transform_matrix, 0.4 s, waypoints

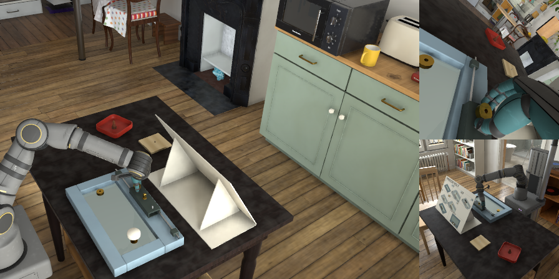R 517 -13 810, 0 0 -100, 49 87 0, 21, tips 12 24 104, 20 58 105, 6 57 105. Base. Camera 5 -1025 1851, 50 63 -59, 81 -58 8
matrix: -0.870 0.493 -0.001 0.517 0.493 0.870 0.003 -0.013 0.003 0.002 -1.000 0.810; gripper: 0.021; thumb: 0.012 0.024 0.104; index: 0.020 0.058 0.105; middle: 0.006 0.057 0.105
base: 0.000 0.000 0.000

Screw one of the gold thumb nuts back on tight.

matrix: -0.531 0.848 0.000 0.517 0.848 0.531 0.003 -0.014 0.003 0.001 -1.000 0.810; gripper: 0.003; thumb: 0.014 0.033 0.102; index: 0.019 0.051 0.104; middle: 0.005 0.052 0.104
base: 0.000 -0.001 0.000
